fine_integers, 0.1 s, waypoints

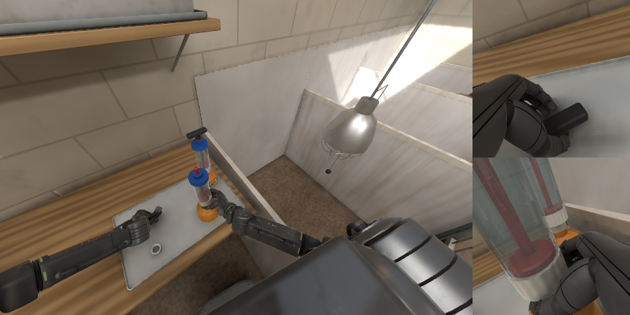R 481 -50 949, 46 76 -46, 87 -50 4, 48, tips 13 9 104, 17 70 105, 3 69 105, -10 69 102, -24 71 91. L 533 185 885, 20 -27 -94, -80 -60 0, 35, tips 13 -17 104, 17 -64 105, 3 -66 105, -10 -65 102, -23 -67 92. Base. Camera 126 -32 1569, 62 -28 -73, -41 -91 0
48087,-4954,94891,-20026,-11908,-12502,4754,1278,930,10424,1749,6976,10478,343,6913,10503,-1032,6927,10169,-2351,7139,9148,53283,18503,88469,26410,-13203,4607,3522,1263,-1681,10409,1728,-6351,10479,339,-6574,10486,-1038,-6531,10248,-2299,-6690,9203,0,0,0

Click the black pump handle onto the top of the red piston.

48104,-5048,94887,-19887,-11971,-12446,4500,1293,1148,10409,1753,6957,10478,347,6946,10459,-1025,6891,10167,-2352,7134,9150,53283,18495,88474,26412,-13202,4607,2919,1310,-1887,10389,1729,-6173,10517,337,-6388,10526,-1042,-6460,10246,-2299,-6677,9212,-18,-17,-2
